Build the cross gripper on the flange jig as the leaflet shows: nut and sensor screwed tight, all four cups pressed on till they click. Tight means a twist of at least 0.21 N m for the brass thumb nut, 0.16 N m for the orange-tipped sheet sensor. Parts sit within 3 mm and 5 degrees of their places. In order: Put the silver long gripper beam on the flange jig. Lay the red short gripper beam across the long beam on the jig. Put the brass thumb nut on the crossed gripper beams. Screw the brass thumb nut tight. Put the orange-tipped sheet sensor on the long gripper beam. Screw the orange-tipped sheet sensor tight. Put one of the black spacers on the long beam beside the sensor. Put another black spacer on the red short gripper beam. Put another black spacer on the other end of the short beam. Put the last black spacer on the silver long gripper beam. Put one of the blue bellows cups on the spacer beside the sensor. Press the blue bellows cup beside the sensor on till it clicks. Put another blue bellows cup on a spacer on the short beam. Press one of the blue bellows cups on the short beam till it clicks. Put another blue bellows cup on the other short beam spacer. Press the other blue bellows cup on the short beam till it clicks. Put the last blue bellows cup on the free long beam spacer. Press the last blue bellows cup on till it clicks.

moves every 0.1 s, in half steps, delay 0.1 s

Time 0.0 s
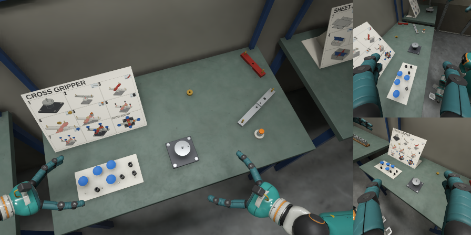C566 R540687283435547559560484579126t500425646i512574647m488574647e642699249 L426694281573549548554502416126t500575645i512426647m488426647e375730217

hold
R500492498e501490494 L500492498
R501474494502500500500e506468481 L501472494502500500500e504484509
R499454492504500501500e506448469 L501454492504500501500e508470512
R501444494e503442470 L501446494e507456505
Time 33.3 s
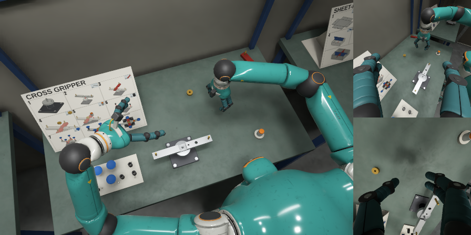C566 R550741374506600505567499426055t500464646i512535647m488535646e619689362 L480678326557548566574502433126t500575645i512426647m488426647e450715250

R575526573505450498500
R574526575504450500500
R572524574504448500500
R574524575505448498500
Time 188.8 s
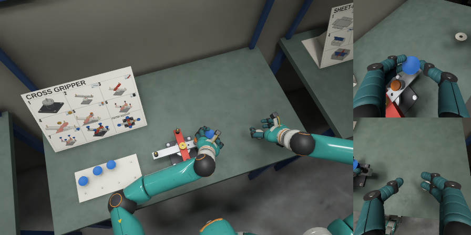C566 R586738341474579555590500543037t500473646i512526646m488526647e665666278 L540745338522565573585524453025t500521645i512481646m488478647e460727269

L500508500
L500510500
L500508500
L500506500
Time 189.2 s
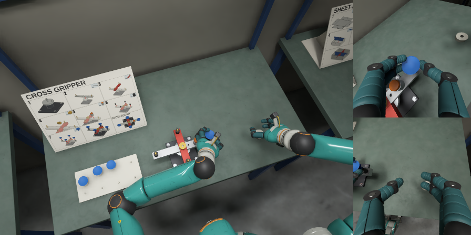C566 R586738342474579555590500543037t500473646i512526646m488526647e665666278 L540746338522565573585524453025t500521645i512481646m488478647e460728268

L500506500
hold
L500500500
hold
Lm500501500
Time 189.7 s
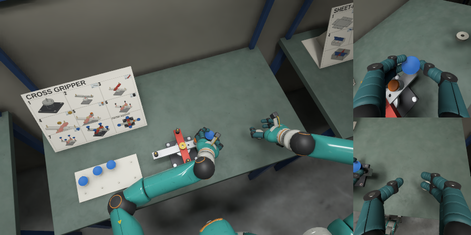C566 R586738342474579555590500543037t500473646i512526646m488526647e665666278 L540747338522565573585524453025t500521645i512481646m488477647e460728268

Lt500499500m500501500
L500502500t500501500i500499500m500499500
Lt500502500i500497500m500498500
Lt500504500i500496500m500496500
Lt500505500i500495500m500495500
Lt500509500i500491500m500493500
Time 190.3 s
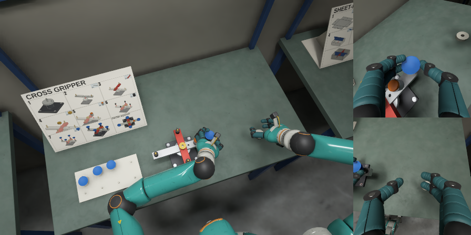C566 R586738342474579555590500543037t500473646i512526646m488526647e665666278 L540747338522565573585524453030t500524646i512478646m488475647e460728268

Lm500495500
hold
hold
hold
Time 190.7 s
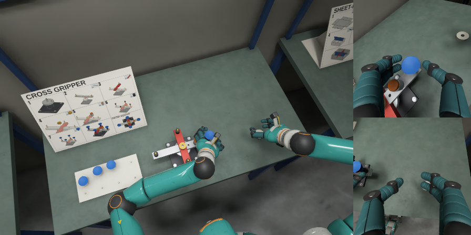C566 R586738342474579555590500543037t500473646i512526646m488526647e665666278 L540747338522565573585524453045t500532646i512470646m488469647e460728268

hold
L500484500
L500470500
L508474497
L517486493
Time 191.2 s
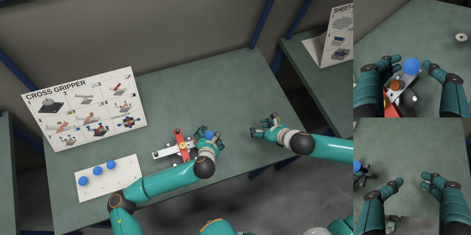C566 R586738342474579556590500543037t500473646i512526646m488526647e665666278 L540743338522565573585524453045t500532646i512470646m488469647e460726269

L530496486
L536504483
L526510489
L509514496
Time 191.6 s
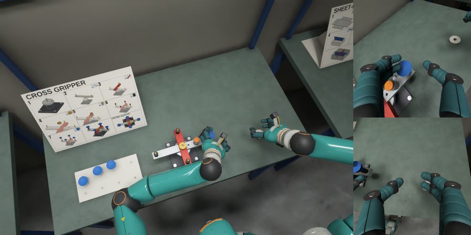C566 R586738342474579555590500543037t500473646i512526646m488526647e665666278 L546743335522565573585524453045t500532646i512470646m488469647e465726271

L499516502
L499520502
L499520502498500499500
L498518504m500502500
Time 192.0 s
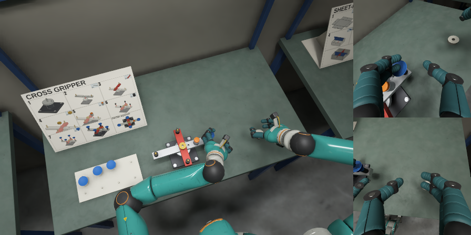C566 R586738341474579556590500543037t500473646i512526646m488526647e665666278 L547744335522564574585525453046t500532646i512470646m488468646e465727271

L496518503
Lm500503501
Lm500504501
hold
L496514503
L497502501m500505501
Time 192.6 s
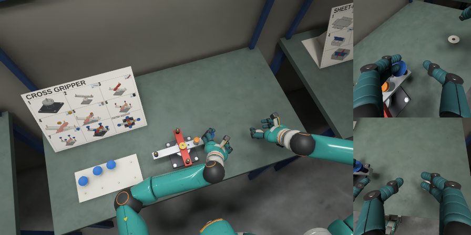C566 R586738341474579555590500543037t500473646i512526646m488526647e665666278 L547744335522563574585526454046t500532646i512470646m488467646e465727271

L493490501
L477486510
L461488518
L466500514m500499500
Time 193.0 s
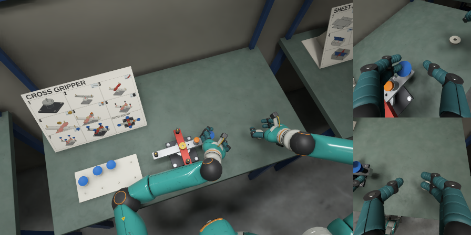C566 R586738342474579556590500543037t500473646i512526646m488526647e665666278 L542742337522564573585524453044t500532646i512470646m488472647e462725270

L480510508m500498500e488512489
L494522503m500497500
L499528502
L500520500
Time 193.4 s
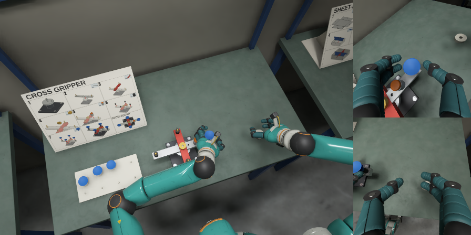C566 R586738342474579556590500543037t500473646i512526646m488526647e665666278 L540746338522565573585524453045t500532646i512470646m488469647e460728268

hold
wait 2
L500502500t500495500i500508501m500506500
L500504500i500509501
Lt500495500i500504501
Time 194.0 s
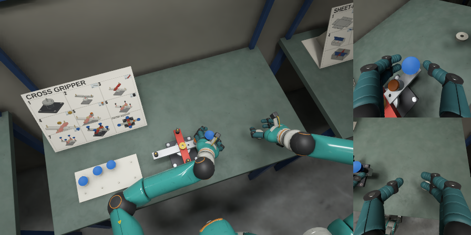C566 R586738342474579556590500543037t500473646i512526646m488526647e665666278 L540747338522564573585524453041t500530646i512472647m488471647e460728268

L500504500t500495500i500505500m500506500
Lt500495500
L500504500t500497499i500504499m500503499
L500500500t500494498i500507498m500506498
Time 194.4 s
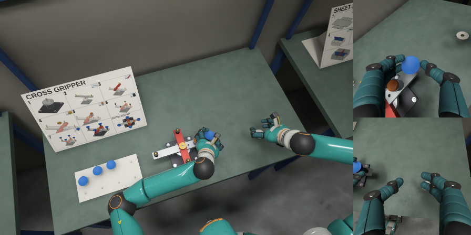C566 R586738342474579556590500543037t500473646i512526646m488526647e665666278 L540748338522565573585524453029t500524646i512478647m488477647e460729268

L500496500t500499500i500500499m500503500
L500494500i500499500m500502500
L500492500t500499500i500500501
L500492500t500495498i500504499m500504498
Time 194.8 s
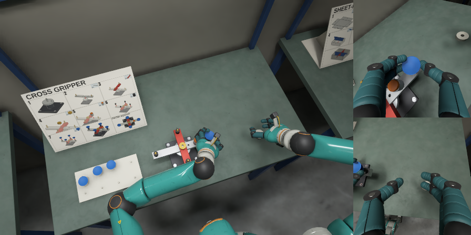C566 R586738342474579555590500543037t500473646i512526646m488526647e665666278 L540747338522565573585524453026t500523645i512480646m488478647e460728268

hold
Li500503499
Lt500496499m500503499
Lt500497499
L501498498t500499500m500501500
L501502498t500501500i500499500m500499500
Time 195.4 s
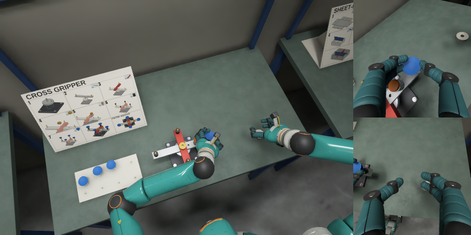C566 R586738342474579556590500543037t500473646i512526646m488526647e665666278 L540747338522565573585524453024t500522645i512484645m488478647e460728268

Lt500502500i500497500m500498500
L500502500t500504500i500496500m500496500
Lt500504500i500495500m500495500
Lt500508500i500489501m500491499
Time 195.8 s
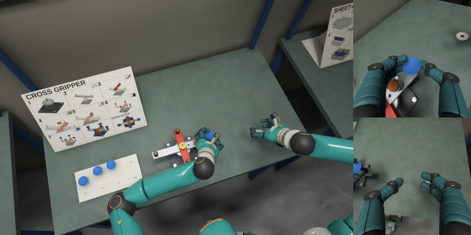C566 R586738342474579556590500543037t500473646i512526646m488526647e665666278 L540747338522564573585524453029t500525645i512481645m488476647e460728268

Lt500506500i500489501m500492499
Lm500495500
Lm500499500
hold
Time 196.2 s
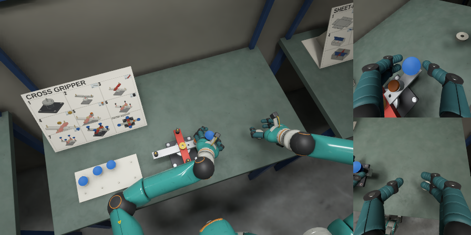C566 R586738342474579555590500543037t500473646i512526646m488526647e665666278 L540747338522564573585524453044t500531645i512471646m488468646e460728268

hold
L498478499
L494456499500498500500
L468456492498490499500
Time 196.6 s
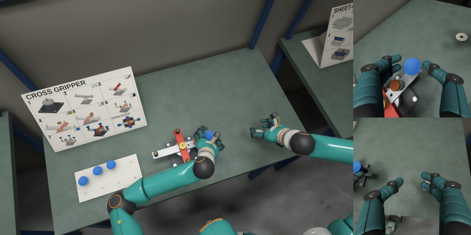C566 R586738342474579555590500543037t500473646i512526646m488526647e665666278 L539744338522564573585524453045t500532645i512470646m488468646e460727268

L438474486498478499500
L414492480498470499500
L402506476496466498500
L399512477496466500500e454514467
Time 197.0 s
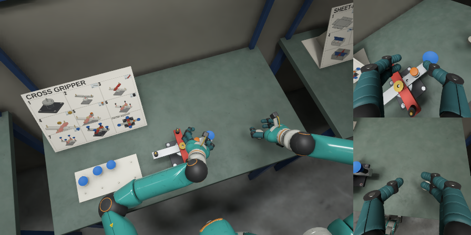C566 R586738342474579555590500543037t500473646i512526646m488526647e665666278 L524740334510565575592522469045t500532645i512470646m488468646e453725266

L398512476496466500500e457514466
L398510476496464498500e455506465
L398512476496464498500e448482466
L399512477497466501500e443460466
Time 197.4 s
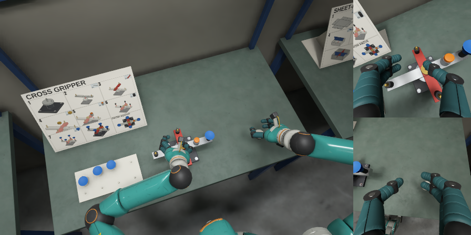C566 R586738342474579555590500543037t500473646i512526646m488526647e665666278 L498743328489568573598520497045t500532645i512470646m488468646e440725256

L398512479497466501500e447460463
L399514477496464498500
L399520477495464497500e458482460
L401526478496466500500e460476461
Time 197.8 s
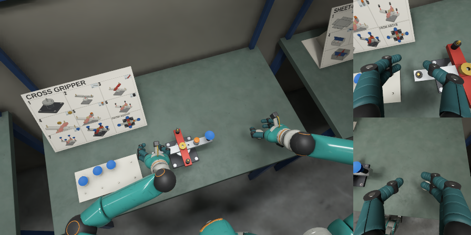C566 R586738342474579555590500543037t500473646i512526646m488526647e665666278 L478746323473569567596519519045t500532645i512470646m488468646e431720250

L403530479496466500500e467488460
L403536479496464498500e474502459
L405540480496464498500
L409540480498466499500
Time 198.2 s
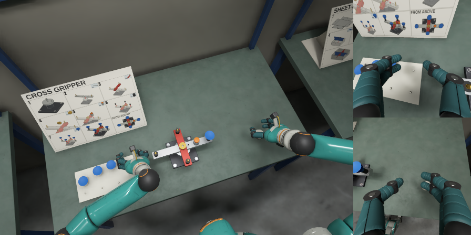C566 R586738341474579555590500543037t500473646i512526646m488526647e665666278 L454754318456572554587519546045t500532645i512470646m488468646e422718238

L414538480497468501500
L433530485497476501500
L455520490498484499500
L476510494498490499500
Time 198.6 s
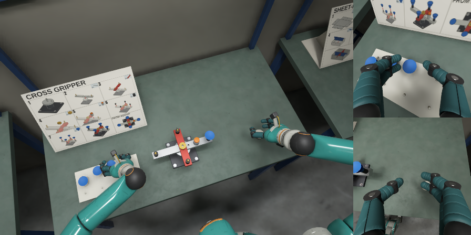C566 R586738342474579555590500543037t500473646i512526646m488526647e665666278 L438761314447573544577519561045t500532645i512470646m488468646e420720233

L492504498
hold
hold
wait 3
L498514499
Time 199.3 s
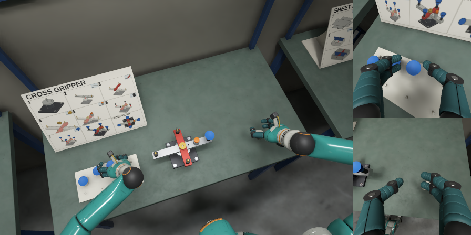C566 R586738342474579555590500543037t500473646i512526646m488526647e665666278 L437761314446573542576519562045t500532645i512470646m488468646e420720233

L498528499
L498538499
L500536500
L501524498
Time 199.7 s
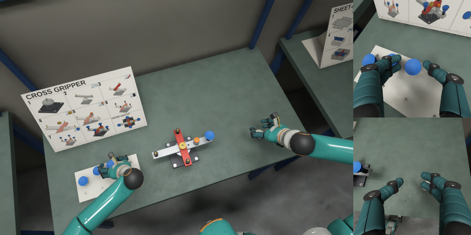C566 R586738342474579555590500543037t500473646i512526646m488526647e665666278 L437766314446573542576519562045t500532645i512470646m488468646e420722232

hold
hold
hold
L500502500t500492500i500504500m500508500
Lt500490500m500511500
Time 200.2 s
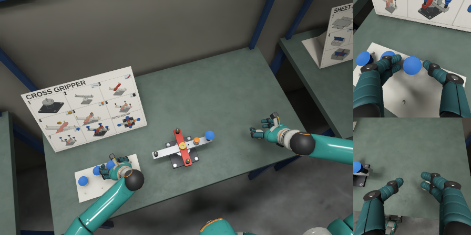C566 R586738342474579555590500543037t500473646i512526646m488526647e665666278 L437769314446573542576519562043t500531645i512470646m488470646e420723232

L500502500t500496500i500504500m500506500
L500502500t500496500i500504500m500505500
Li500504500
L500502500i500504500
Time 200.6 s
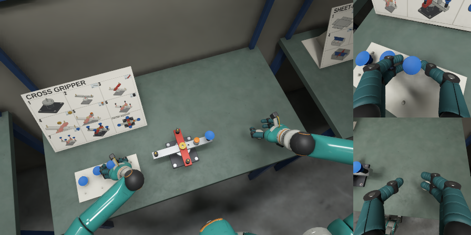C566 R586738342474579555590500543037t500473646i512526646m488526647e665666278 L437770314446573542576519562030t500524645i512475646m488477647e420724232

Lt500499500i500500501m500501500
Lt500497499i500501500m500503499
L500496500t500495498i500503499m500505498
L502478501m500505499
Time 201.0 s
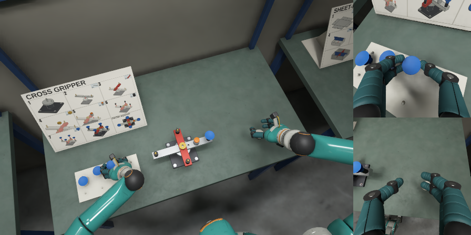C566 R586738342474579555590500543037t500473646i512526646m488526647e665666278 L437770314446573542576519562027t500522645i512477646m488478646e420724232

L509460505502502501500t500495499i500504499m500505499
L535458516502514501500t500495499m500505499
L560464527500526500500m500506499
L576468535498532499500t500495499
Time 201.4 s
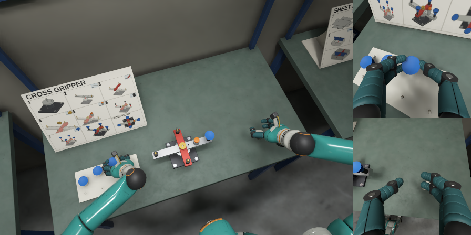C566 R586738341474579556590500543037t500473646i512526646m488526647e665666278 L442762316449573547580519557024t500521644i512480645m488478646e421721234

L583468539498534499500i500501500m500507499
L586466538500536500500t500496499
L586464538501536498500m500506498
L586466538501536498500t500498500i500499501m500505499
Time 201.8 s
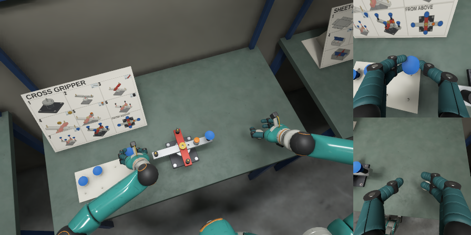C566 R586738342474579555590500543037t500473646i512526646m488526647e665666278 L461755325463573558592520534023t500520645i512481645m488479647e425719242

L585472540500536500500t500499500m500504499
L583482539500536500500i500498500
L583486539501536498500t500499500i500498500m500503499
L583484539501536498500
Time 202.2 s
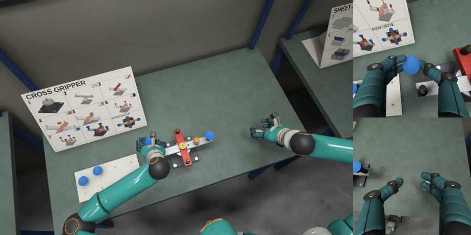C566 R586738342474579555590500543037t500473646i512526646m488526647e665666278 L483749335483573566598519504024t500521645i512480646m488479647e433717253

L584480537500536500500t500499500m500502499
L583474536500534500500t500499500
L575470534501532498500
L558478528501524498500i500499501
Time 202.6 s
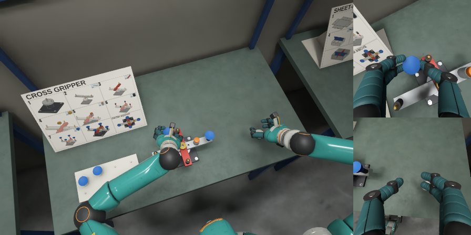C566 R586738342474579555590500543037t500473646i512526646m488526647e665666278 L499745342498573568596520482025t500521646i512479646m488479646e438714259

L540492519500516500500t500499500m500501500
L520500510500510500500
L507502504
hold
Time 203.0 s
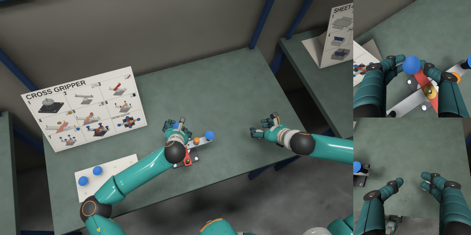C566 R586738342474579555590500543037t500473646i512526646m488526647e665666278 L507743346506573568594519471026t500522646i512478647m488479647e443713263

hold
hold
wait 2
L502504496508500497500
L503510495514500494500
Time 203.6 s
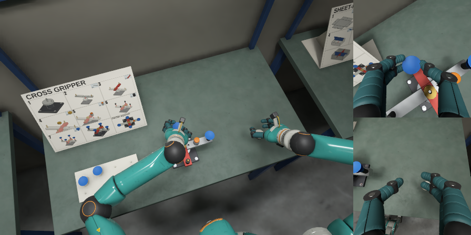C566 R586738342474579555590500543037t500473646i512526646m488526647e665666278 L507743346506572569594519471027t500522646i512478647m488479647e442714263

L502510496512500495500
L500508500
L500508500
L500508500
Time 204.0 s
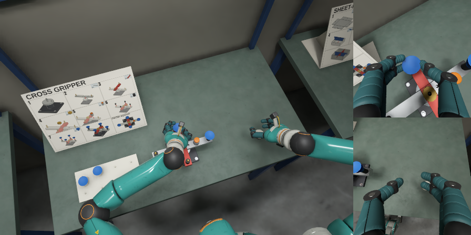C566 R586738341474579555590500543037t500473646i512526646m488526647e665666278 L507745345508567573594519473027t500522646i512478647m488479647e441717261

L500508500
L500508500
hold
hold
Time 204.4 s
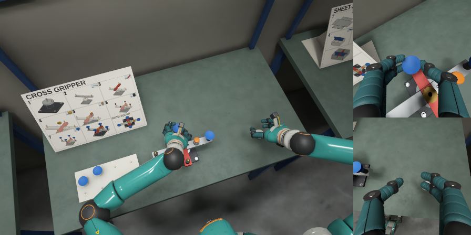C566 R586738342474579555590500543037t500473646i512526646m488526647e665666278 L507747345508567573594519473027t500522646i512478647m488478647e441718260

hold
Lt500499500m500501500
L500502500t500501500m500501500
Lt500502500i500498500m500498500
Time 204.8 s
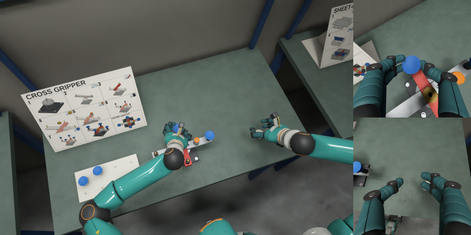C566 R586738342474579555590500543037t500473646i512526646m488526647e665666278 L507747345508567573594519473027t500522646i512478647m488478647e441718260

Lt500503500i500497500m500497500
Lt500504500i500495500m500495500
Lt500508500i500492500m500492500
Lt500508500
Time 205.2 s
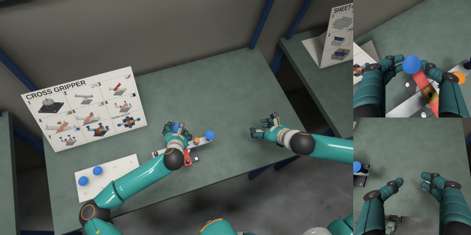C566 R586738342474579555590500543037t500473646i512526646m488526647e665666278 L507747345508568573594519473036t500527646i512473647m488474647e441718260

hold
Lt500502499
hold
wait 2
L500484500
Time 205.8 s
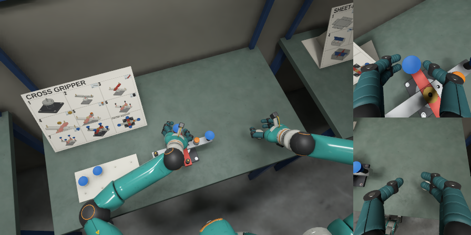C566 R586738342474579555590500543037t500473646i512526646m488526647e665666278 L507747345508568573594519473046t500532645i512469647m488469647e441718260

L503470499
L510472498
L520484497
L532494494
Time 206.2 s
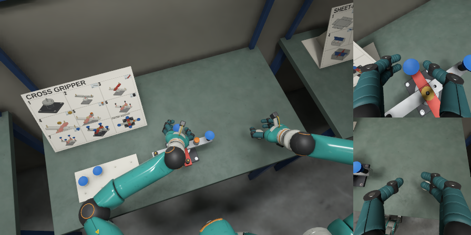C566 R586738341474579555590500543037t500473646i512526646m488526647e665666278 L509742344508568573594519473046t500532645i512469647m488469647e442715262

L539504494
L527512496
L509514500
L502516501
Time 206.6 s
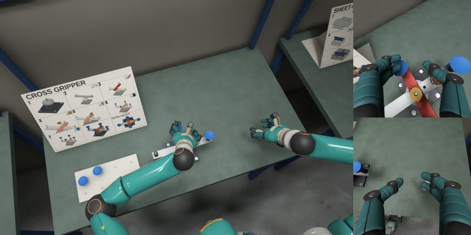C566 R586738341474579556590500543037t500473646i512526646m488526647e665666278 L515743344508567574594519473046t500532645i512469647m488469647e446716265

L499520502
L499522502m500501500
hold
hold
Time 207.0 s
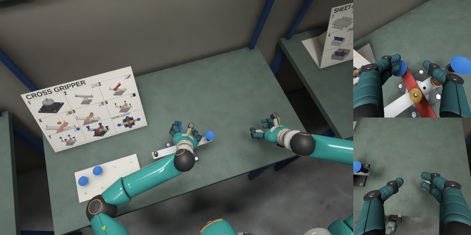C566 R586738341474579555590500543037t500473646i512526646m488526647e665666278 L515744344507566574594520473047t500532645i512469647m488467646e446717264

hold
Lm500503501
hold
L497516501
L497502501
L494490499m500504501
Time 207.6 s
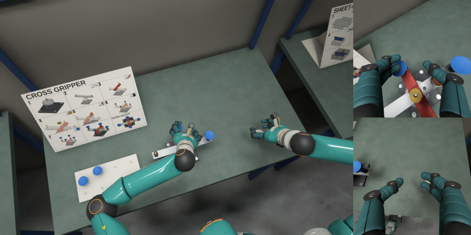C566 R586738341474579555590500543037t500473646i512526646m488526647e665666278 L515744344507566574594520473047t500532645i512469647m488468646e446717265

L473486504
L456488506m500501500
L461502505m500499500
L478512504m500498500
